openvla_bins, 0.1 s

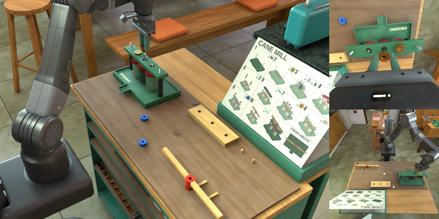R -85 -270 1601, -1 78 63, -54 -53 65, 31. Base. Camera 1019, 1 -78 -63

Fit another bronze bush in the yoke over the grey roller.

128 130 130 128 128 128 0 128 128 128
